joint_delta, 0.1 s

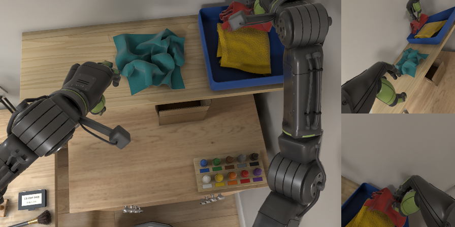R joints 102 39 -48 49 51 -76 9, 681 -435 479, 33 -3 -94, 93 -17 33, 2, tips 15 28 124, 23 45 124, 6 45 125, -10 43 56, -22 42 51. L joints 104 4 -56 73 62 -93 34, 538 -71 462, 15 -2 -99, -86 49 -14, 46, tips 15 -16 124, 24 -77 125, 6 -77 125, -10 -40 66, -22 -39 60. Torso joints 470. Base. Camera 277 -144 1044, 31 -8 -95, -22 -98 1

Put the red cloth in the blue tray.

R491501499501500497499498t501511497i498496498m500496498r500500500l500500500 L500500500501500500500501t500500500r500500500l500500500 B500500500
